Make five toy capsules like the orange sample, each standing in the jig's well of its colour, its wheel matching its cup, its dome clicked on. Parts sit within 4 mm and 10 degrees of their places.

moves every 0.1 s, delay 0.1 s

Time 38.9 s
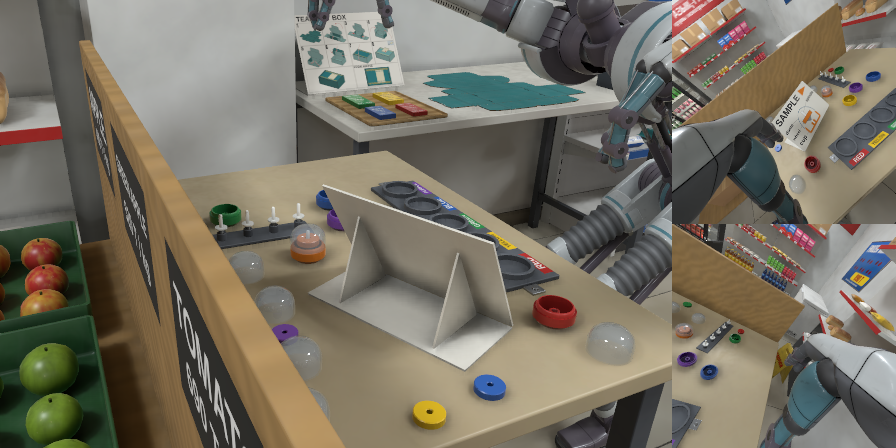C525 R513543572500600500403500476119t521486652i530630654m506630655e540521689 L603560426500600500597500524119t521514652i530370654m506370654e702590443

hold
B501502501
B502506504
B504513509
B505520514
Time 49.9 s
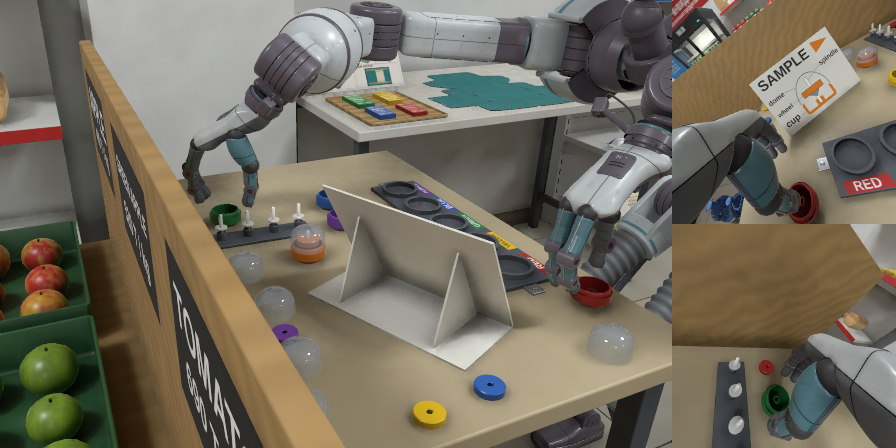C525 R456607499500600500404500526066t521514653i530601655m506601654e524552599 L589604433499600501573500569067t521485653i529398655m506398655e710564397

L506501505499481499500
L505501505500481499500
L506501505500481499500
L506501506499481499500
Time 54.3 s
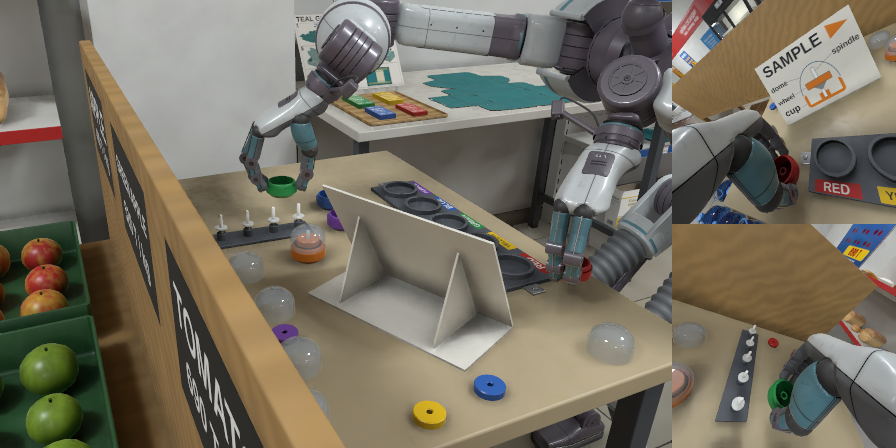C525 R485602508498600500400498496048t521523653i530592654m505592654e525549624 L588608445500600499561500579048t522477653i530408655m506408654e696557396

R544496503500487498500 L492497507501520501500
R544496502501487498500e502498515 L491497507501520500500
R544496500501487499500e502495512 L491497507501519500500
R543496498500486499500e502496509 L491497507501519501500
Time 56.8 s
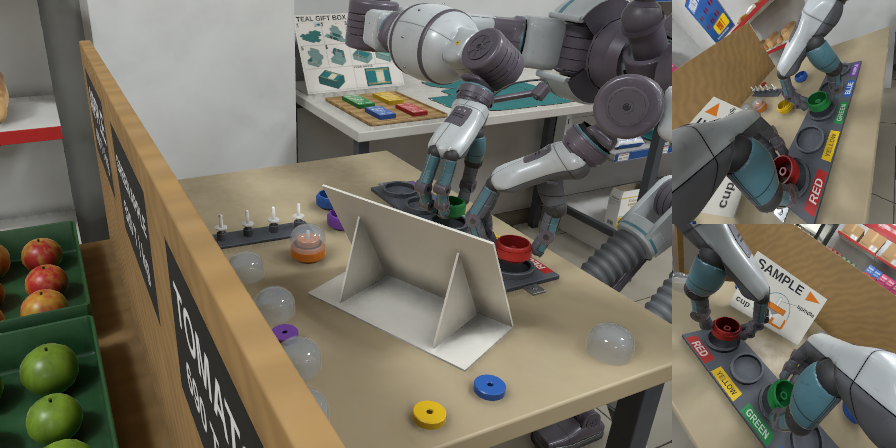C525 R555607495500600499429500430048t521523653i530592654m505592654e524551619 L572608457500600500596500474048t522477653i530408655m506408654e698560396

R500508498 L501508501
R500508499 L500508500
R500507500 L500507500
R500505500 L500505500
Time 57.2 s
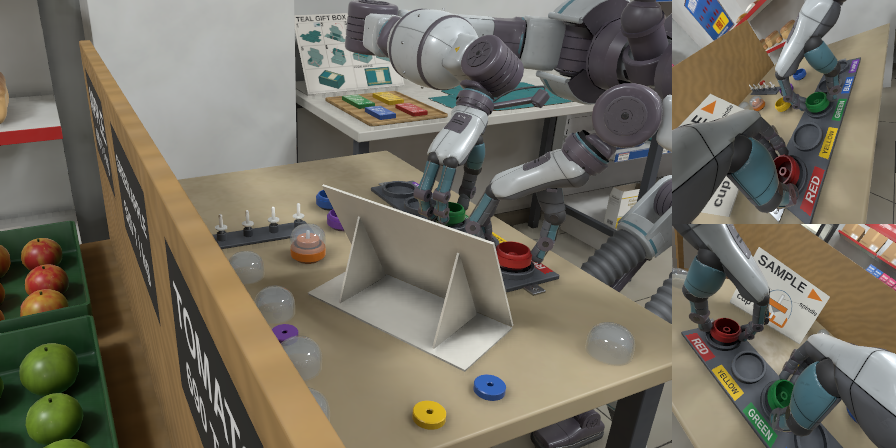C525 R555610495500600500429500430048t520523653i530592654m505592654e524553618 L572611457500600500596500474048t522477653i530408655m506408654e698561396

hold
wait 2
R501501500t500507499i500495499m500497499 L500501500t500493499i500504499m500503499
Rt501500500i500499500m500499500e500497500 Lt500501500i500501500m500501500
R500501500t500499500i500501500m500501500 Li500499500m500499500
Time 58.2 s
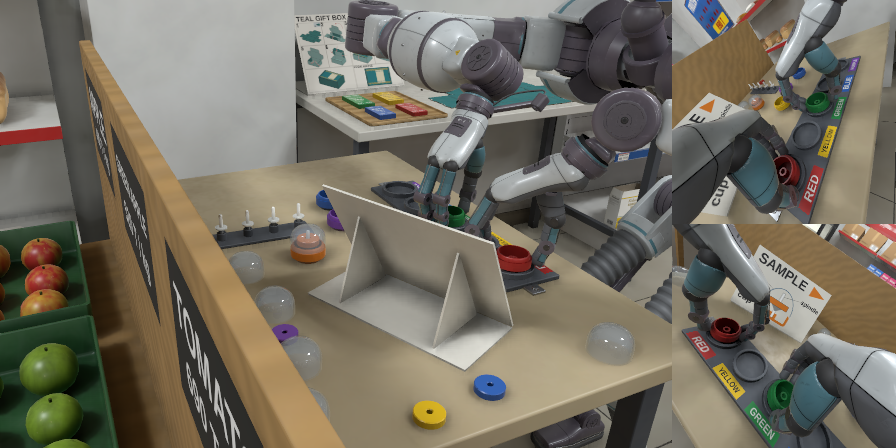C525 R555611495500600499429500430052t520521653i530593654m505594654e524553618 L573612458500600500596500474052t522479653i530407655m506407654e698561396

R499489500t501493500i500508500m500507500 L500494500t500507500i500493500m500491501
R493481501500498500500t501492500i500509500m500507500 L500487500t500508500i500493500m500491501
R484476501500495500500t501495500i500505500 L500482500t500505500i500495500m500495500e499492500
R467479502500489500500 L500479501m500499500
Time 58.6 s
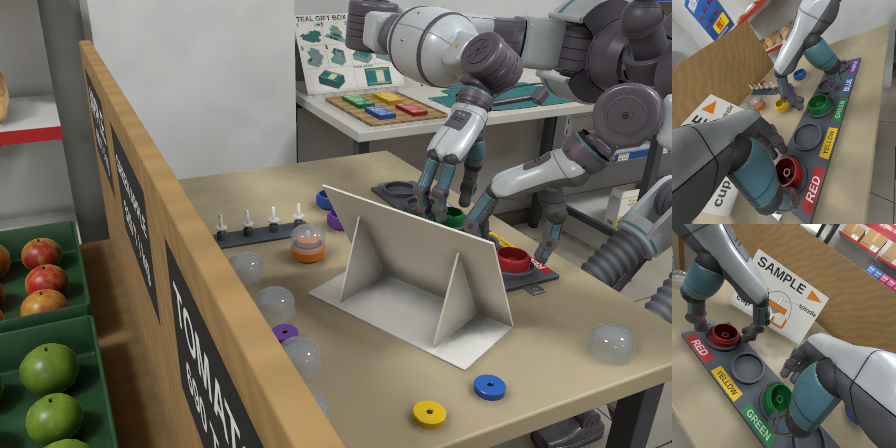C525 R553606495500600500430500428066t521514653i530601654m505601654e524550621 L573608457500600500597500474066t521485653i530400655m506398655e698560396

R452486503500485500500e504498531 L500480501
R443494504500482500500e504504532 L499485501
R441497504500481500500e504506526 L499490500
R441502504499481500500e503510521
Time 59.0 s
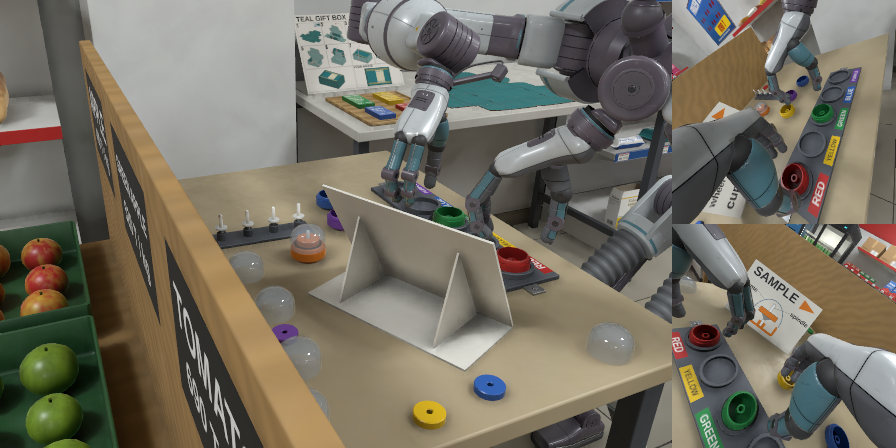C525 R534601496500600501448501415067t521514653i530602654m505602654e526550632 L573601458500600500596500474068t521486653i530399655m506398655e698557396

R444505504499483500500
R453512504499485500500
R463513502499489500500
R479515502500494500500
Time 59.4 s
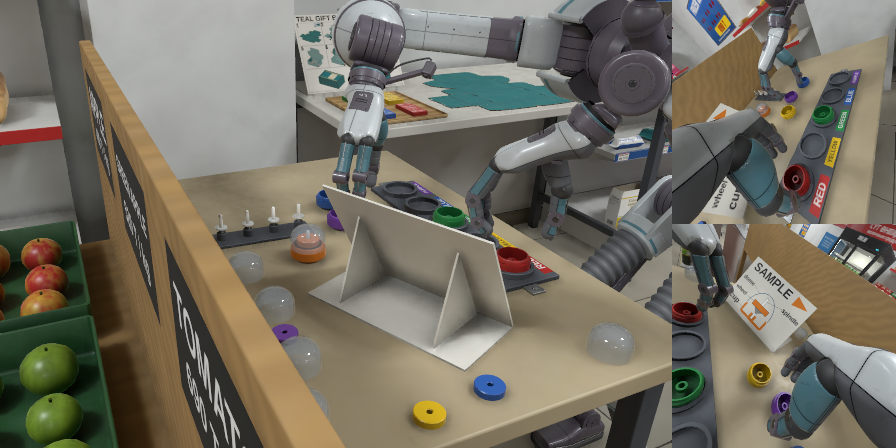C525 R514602497500600500468500405067t521514653i530602654m505602654e526554635 L573600458500600500596500474068t521486653i530399655m506398655e698558396

R492512500
R500507500
hold
R500500500
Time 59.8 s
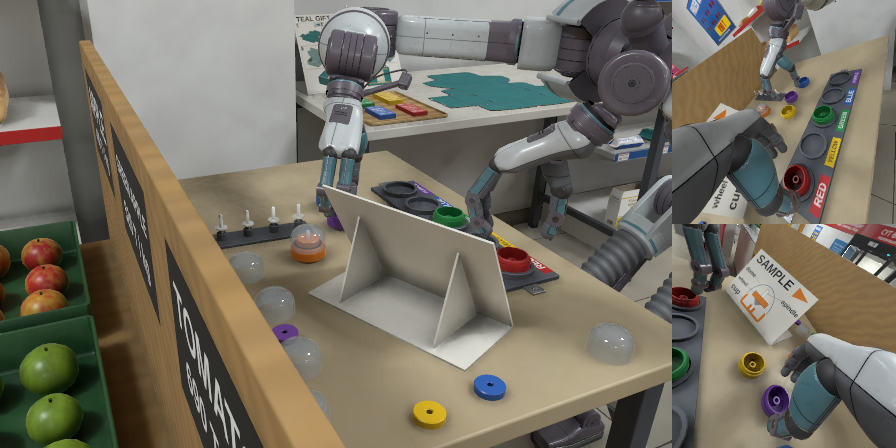C525 R509607497500600500473501404067t521514653i530602654m505602654e526558635 L573600458500600500596500474068t521486653i530399655m506398655e698557396

hold
hold
hold
R500505501
R499510501
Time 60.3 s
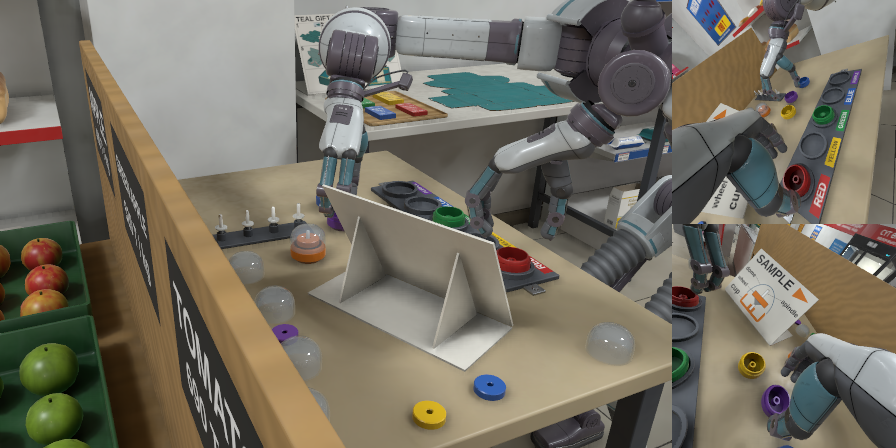C525 R509608498500600500473500404067t521514653i530602654m505602654e526559635 L573600458500600500596500474068t521486653i530399655m506398655e698557396

R499514501e500505501
R499514500t500503500i500498500m500498500e500503501
R500512500t500507500i500495500m500495500
R500509500t500510500i500491500m500492500
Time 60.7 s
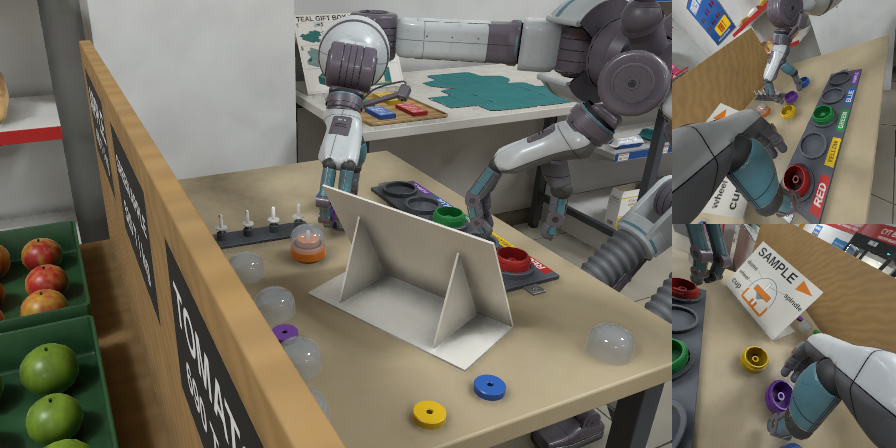C525 R509614498500600500473501404063t521516653i530600654m505600654e526560636 L573600458500600500596500474068t521486653i530399655m506398655e698558396

Rt500512500i500489500m500490500
Rt500511500i500489500m500489500
Rt500498500i500499500m500493500
Rt500504499i500498499m501501499
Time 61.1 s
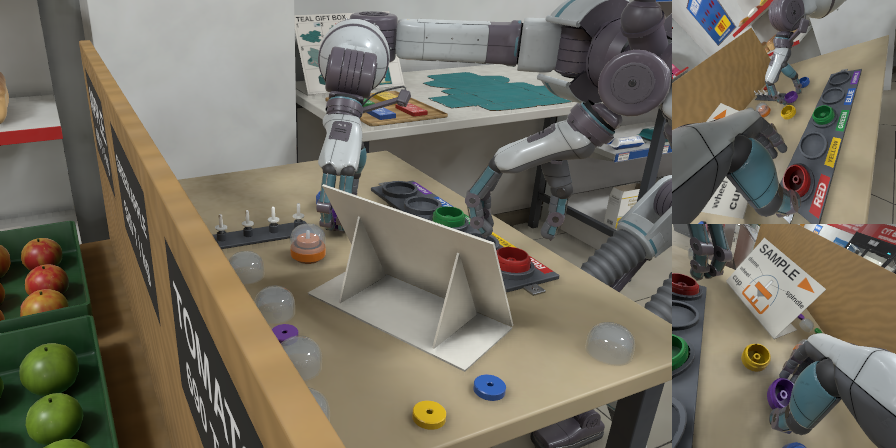C525 R509615498500600500473500404050t521521654i530592655m505591655e526561636 L573600458500600500596500474068t521486653i530399655m506398655e698558396

Rt501511498i500495499m501501499
Rt501516497i500493499m501500499
Rt501514498i499492499m500497499
Rt501514498i499489498m500494499
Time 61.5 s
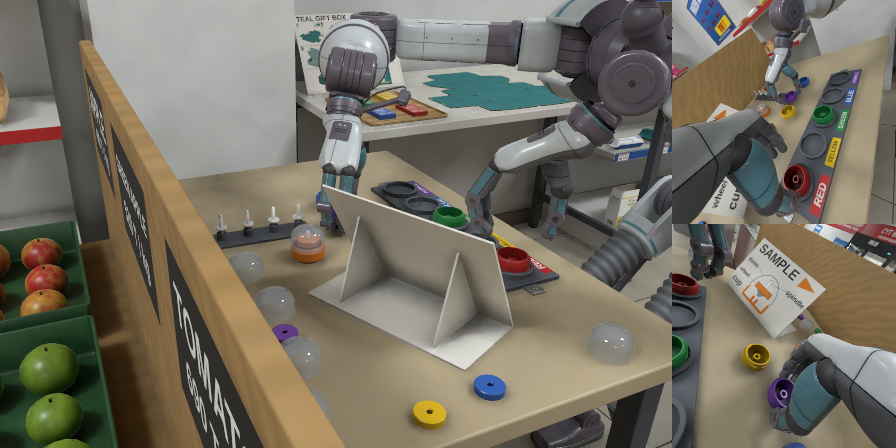C525 R509615498500600500473500404049t522524653i530594655m506593654e526561636 L573600458500600500596500474068t521486653i530399655m506398655e698558396

R500499500
R500495500
R502491502
R508486510500501500500
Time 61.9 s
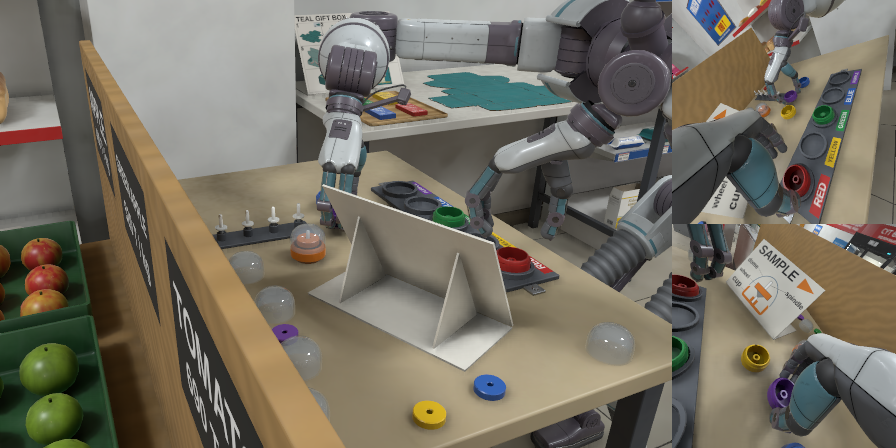C525 R509613498500600500473500404048t522523653i530593654m506592654e526560636 L573600458500600500596500474068t521486653i530399655m506398655e698558396

R515483519500502500500
R522482529500504500500e508489530 L500499500
R528484537500505500500e512488539
R532487542500506500500e515490543
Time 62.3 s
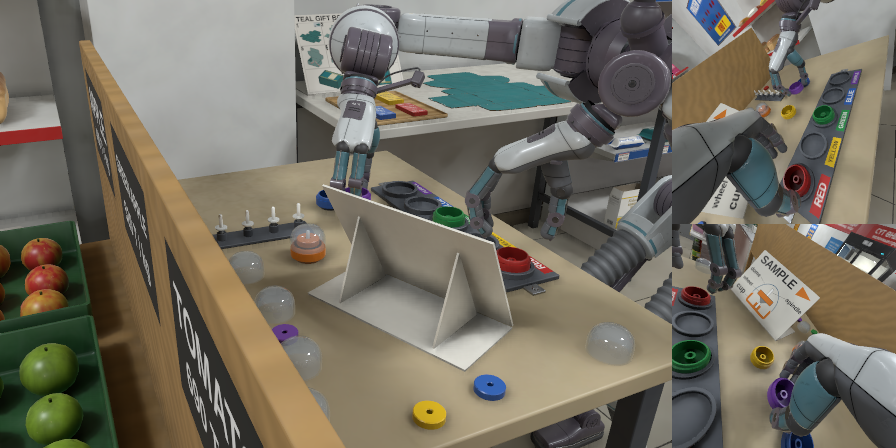C525 R517606509500600500468500405048t522523653i530593654m506592654e529556648 L573600458500600500596500474068t521486653i530399655m506398655e698558396

R533489543500506500500
R534494542501506499500
R532496540501505499500
R527503535501504499500
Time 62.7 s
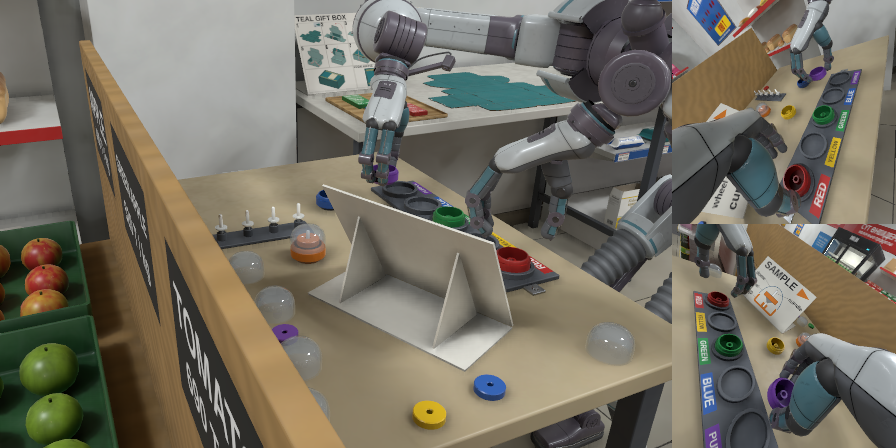C525 R531603527499600500460499408048t522523653i530593654m506592654e536555665 L573600458500600500596500474068t521486653i530399655m506398655e698557396

R521508527501503499500e514500527
R512511515500502499500e508502513
R504510505e503503505
R500509500501500499500
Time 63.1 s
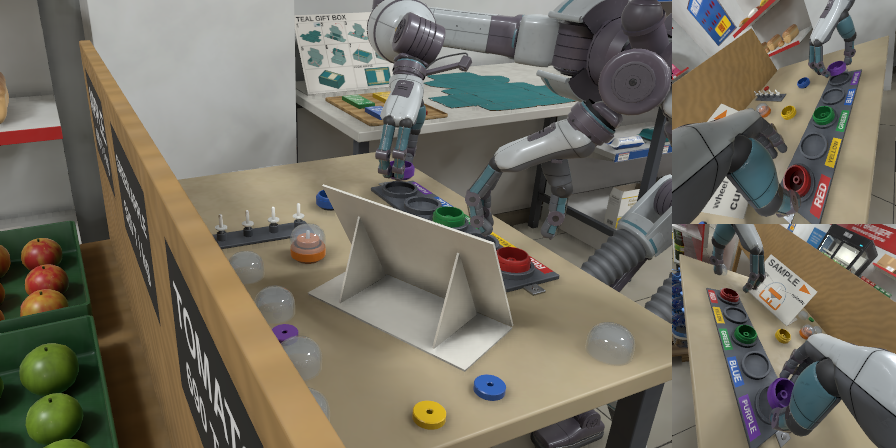C525 R537607534500600499457499410048t522523653i530593654m506592654e540557673 L573601458500600500596500474068t521486653i530399655m506398655e698558396

hold
hold
hold
hold
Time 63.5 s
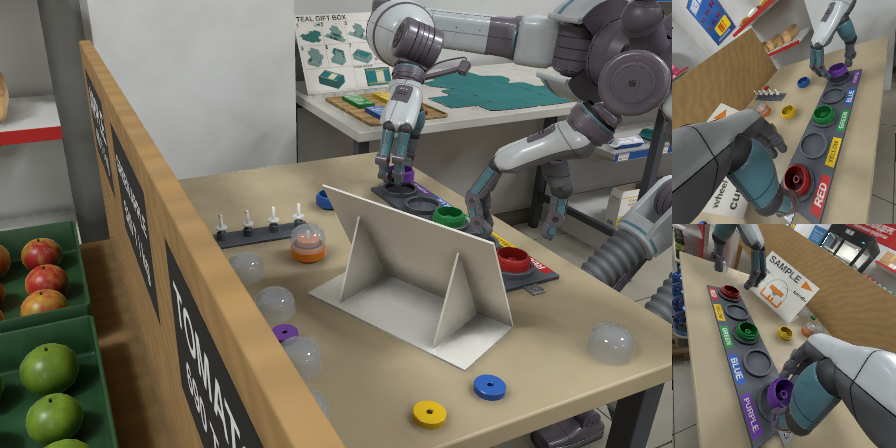C525 R537607534500600500457500410048t522523653i530593654m506592654e540557672 L573600458500600500596500474068t521486653i530399655m506398655e698558396

hold
R500502500
R501505501
R501508501
R501508500
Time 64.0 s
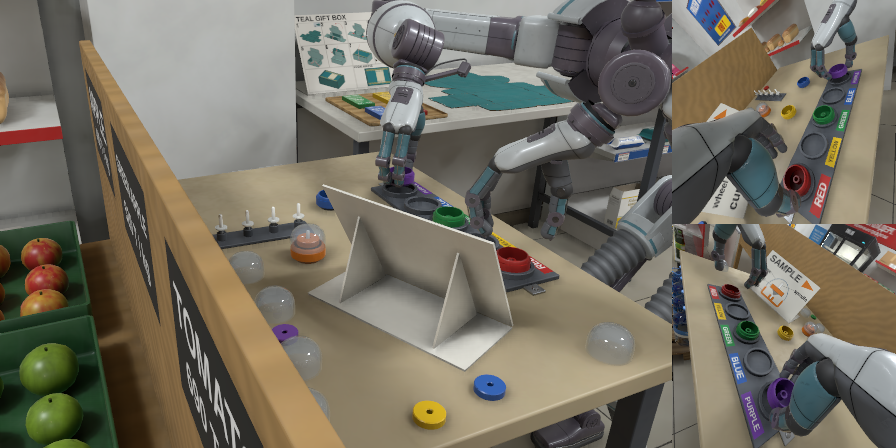C525 R537609534500600500457500410048t522523653i530593654m506592654e540558673 L573600458500600500596500474068t521486653i530399655m506398655e698558396

R501507500
R500505500
hold
R500501500
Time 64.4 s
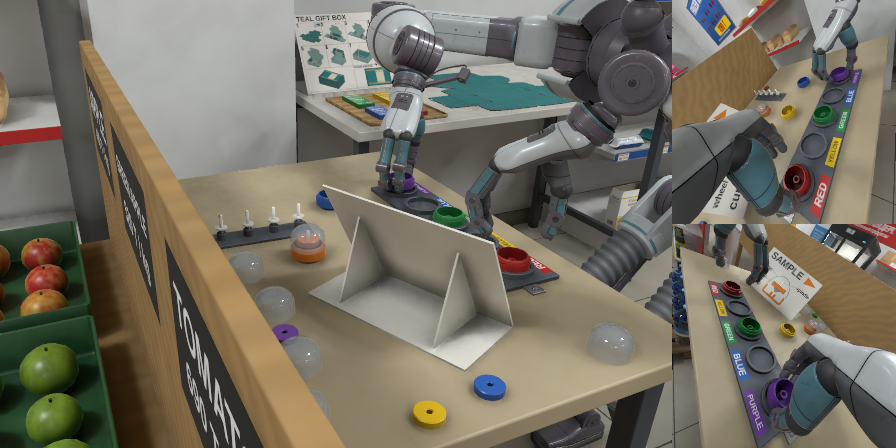C525 R537611534500600500457500410048t522523653i530593654m506592654e540559673 L573600458500600500596500474068t521486653i530399655m506398655e698558396

hold
hold
R500500500t501511498i500492499m500497499 L498500501
R500501500t500504500i500497500m500499500 L495500503500499500500
Rt500499500i500501500m500501500 L489500506500498500500
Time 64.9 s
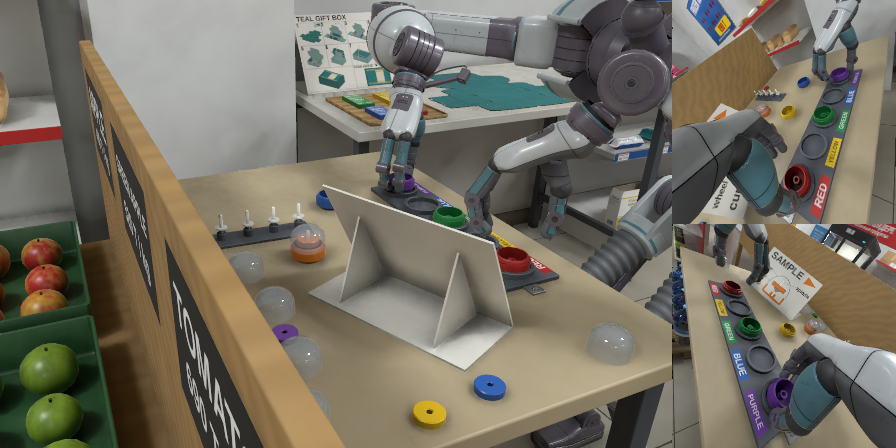C525 R537612534500600500457500410049t522523653i530593654m506592654e540559673 L572600458500600500597500474068t521486653i530399655m506398655e696558396

L484499509500497500500
Ri500501500m500501500 L478499512500496500500
R500499500 L473499514500495500500
R500496500t500499500i500502500m500502500 L469500517500494500500e459494502
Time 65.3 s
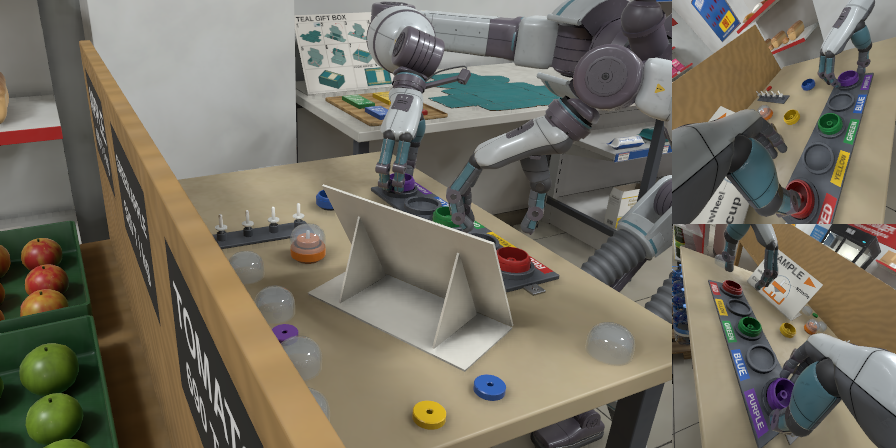C525 R537612534500600500457500410052t521521653i530595655m506593654e540559673 L563600463500600500598500480068t521486653i530399655m506398655e685557395

R499491500t500494500i500506500m500507500 L465500519500493500500
R496484499500501500500t500491500i500509500m500509500 L464500520500492501500
R491479497500503500500t500493500i500506500m500506500 L464501520500492501500
R479481490500506500500t500497500i500502500e494488489 L464502520499492501500
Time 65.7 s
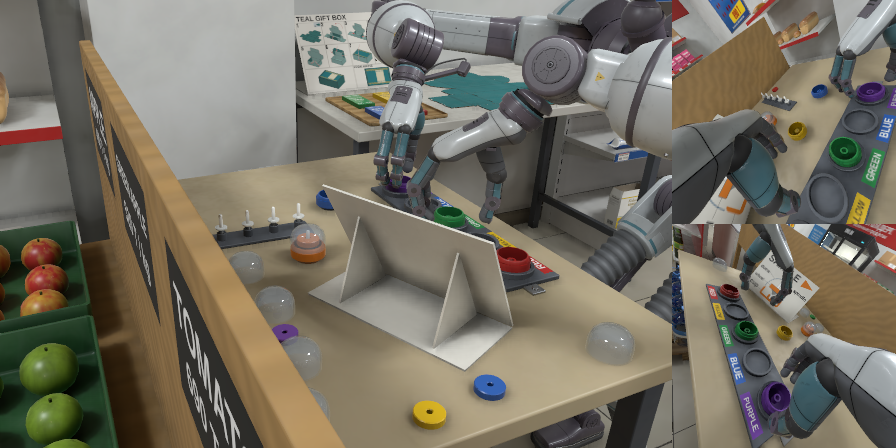C525 R536606534500600500456500410067t521514653i530602655m506601654e540557672 L548600471501600501600500491068t521486653i530399655m506398655e666555397

R465486484500510500500 L463503520499493501500
R456493481500513500500 L463505519500493500500e457496512
R454498480500514500500 L464506519500493500500
R454501480500513501500e488497475 L467506517499493501500
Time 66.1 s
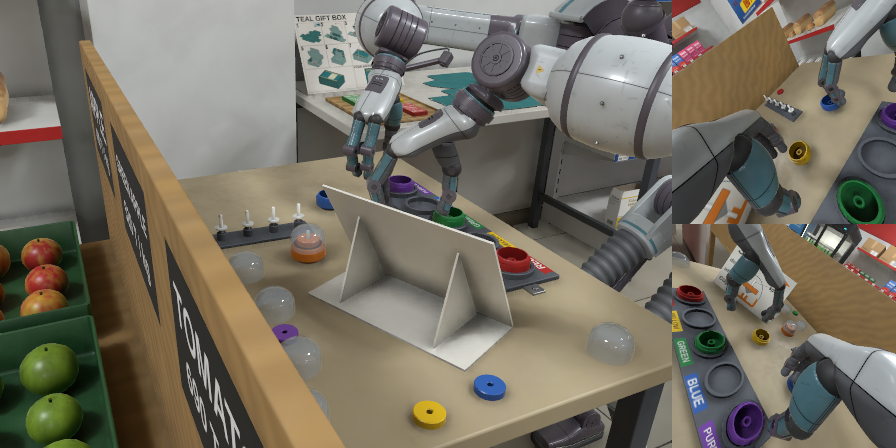C525 R519602526501600500441501419067t521514653i530602655m506601654e535554662 L533602479501600501600499501068t521486653i530399655m506398655e647554403

R457504482500513501500 L473508515499494501500
R465508485500511501500 L481511510500496501500
R475513489500508501500 L489514506500498501500
R486513494 L495512503
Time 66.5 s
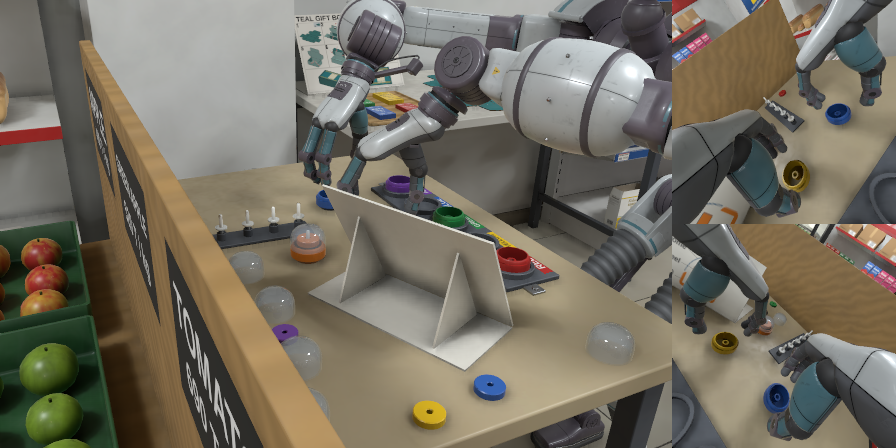C525 R504605520501600500430501429067t521514653i530602655m506601654e531555653 L524606483501600500600499508068t521486653i530399655m506398655e636555407

R496510498 L499508501
R500505500
L501501500
L500500500
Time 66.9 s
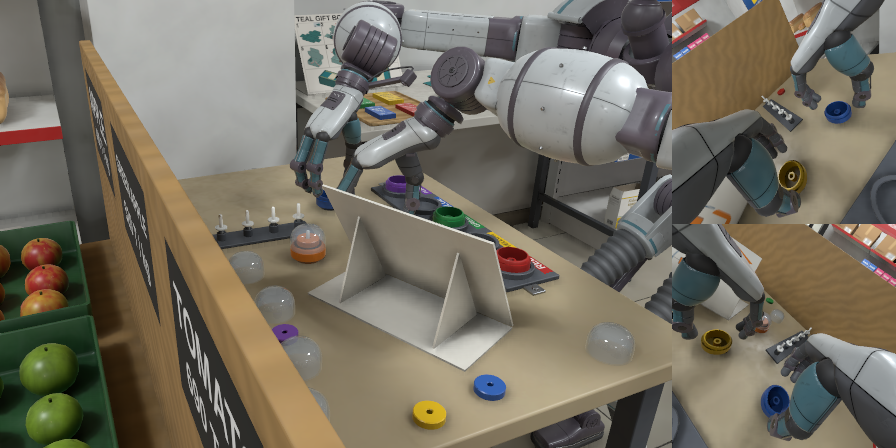C525 R503607519500600500429500430067t521514653i530602655m506601654e531556653 L524608484500600500600500508068t521486653i530399655m506398655e636557407

hold
hold
hold
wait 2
R500505500 L500504500
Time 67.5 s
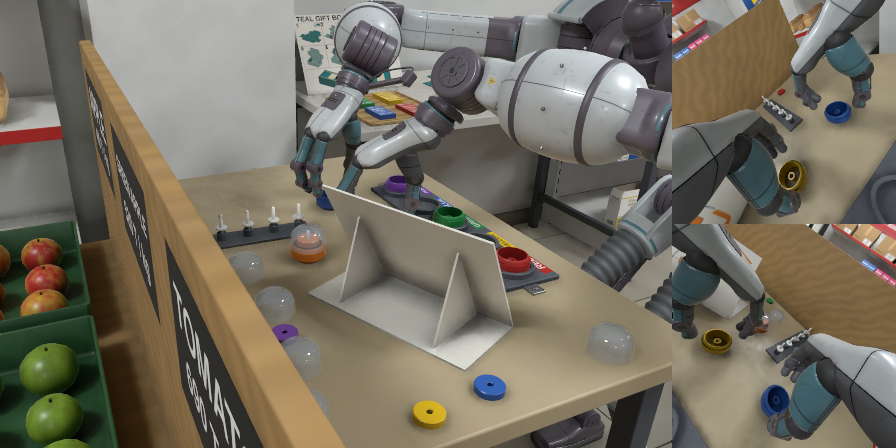C525 R503607519500600500429500430067t521514653i530602655m506601654e531556653 L524608484500600500600500508068t521486653i530399655m506398655e636557407

R500510501 L500509500
R500514501 L500513500
R500514500t500503500i500498500m500498500e500503501 L500514500t500497500i500502500m500502500
R500512500t500506500i500495500m500495500 L500512500t500494500i500505500m500505500e501503499
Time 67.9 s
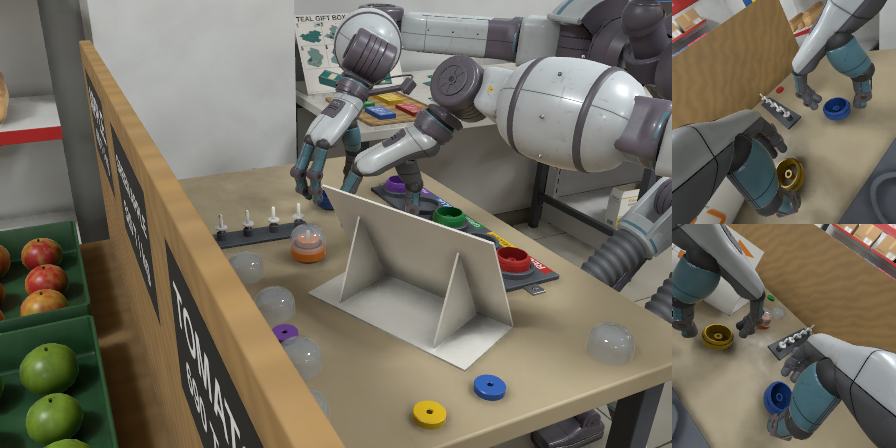C525 R503612519500600500429500430067t521514653i530602655m506601654e531558653 L524612484500600500600500508067t521486653i530399655m506398655e636559407

R500508500t500509500i500492500m500491500 L500509500t500490500i500509500m500509500
R500504500t500511500i500490500m500490500 L500504500t500489500i500510500m500511500
Rt500511500i500489500m500489500 Lt500489500i500511500m500511500
Rt500501500i500489500m500497500 Lt500502500i500501500m500507500
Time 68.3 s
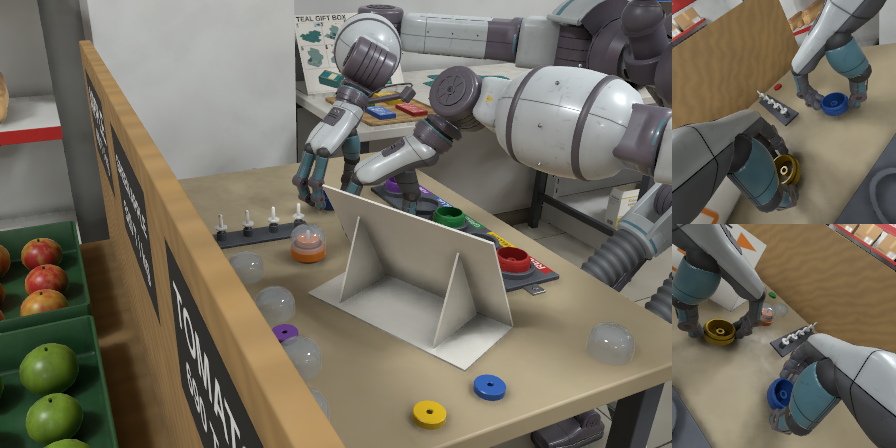C525 R503615519500600500429500430049t521522654i530593655m506592655e531559653 L524615484500600500600500508050t521478653i530407655m506408655e636560407

Rt500503499i500498499m500499499 Lt500497499i500503499m500500499
Rt501510498i500497499m500499499 Lt501490499i500505499m500500499
Rt502516497i499496498m500498499 Lt501484498i500507499m500500499
Ri499493499 Lt501486498m500502499
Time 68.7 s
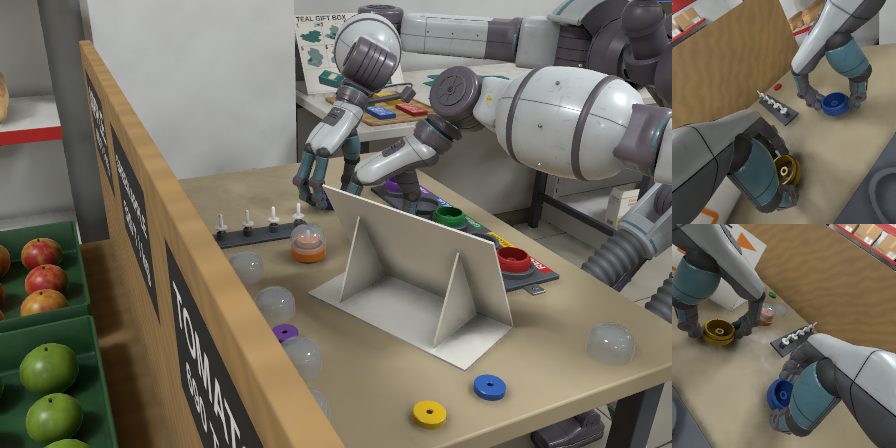C525 R503615519500600500429500430049t521522653i530592655m505592654e531559653 L524615484500600500600500508049t522478653i530408655m505408655e636560407

Rt501514498i499490499m501494499 Lt501485498i499511498m501506499
R500499500 L500499500t501486498
R500495500 L500496500
R502491500i500490498 L502492499
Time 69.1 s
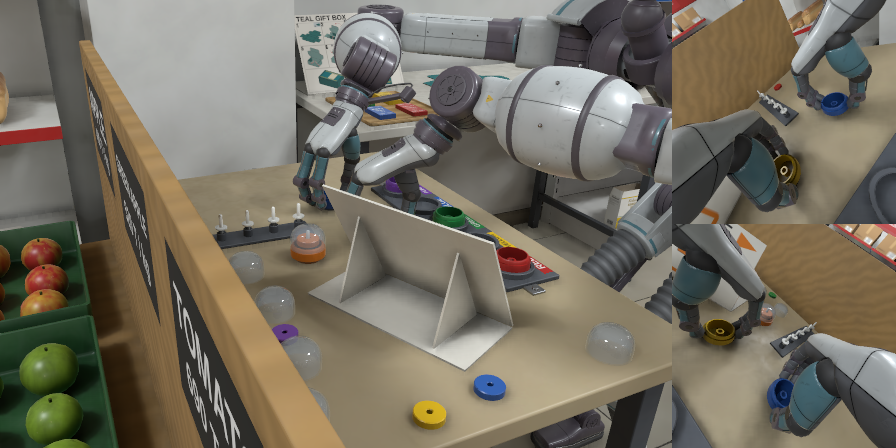C525 R503614519500600500429500430048t522523653i530592655m506591655e531559653 L524614484500600500600500508048t522477653i530408655m506409655e636559407

R511486499 L510487498500502500500
R522484497 L520484497500505500500
R535483495 L532483494500508500500
R544484494e499489495 L541484492500510500500e539492485
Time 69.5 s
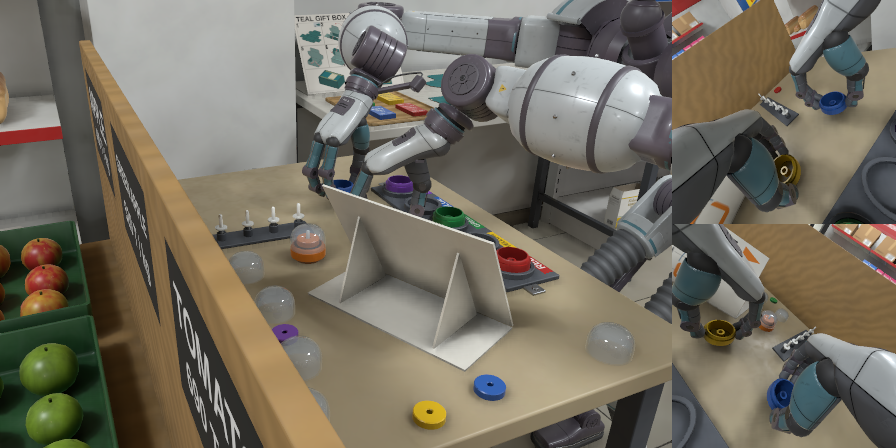C525 R511608519500600500429500430048t522523653i530591655m506591655e531556653 L531609482500600500600500501048t522477653i530408655m506409655e643557404

R550487494e498488493 L546486491500511499500e547493483
R552489494e497490489 L549489492501512499500e548497486
R552493494e496493486 L549493492501512499500e552500486
R549496493e495494483 L546496492501512499500e550501489
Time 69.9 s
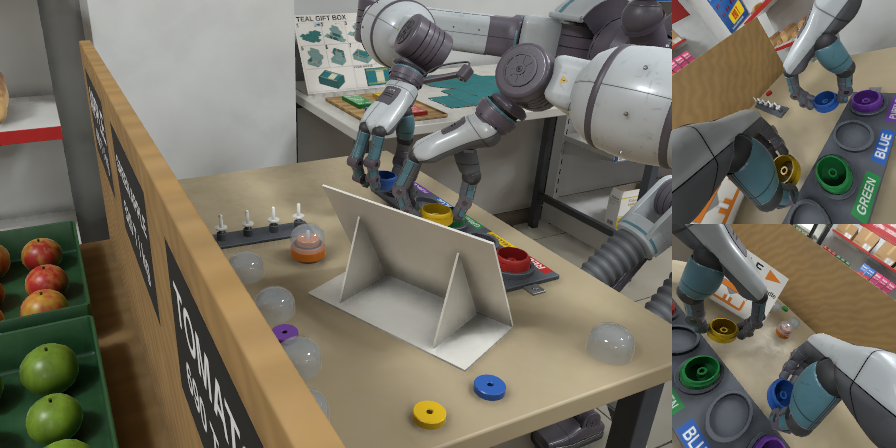C525 R532603516499600500429499430048t522523653i530591655m506591655e530553649 L551604479499600500599501485048t522477653i530408655m506409655e664556398

R541502494e495497484 L538501493500510499500e540503493
R531508496e496501486 L528507495500508499500e531503495
R516511498e497504493 L515510497
R506511500e499503496 L505509499
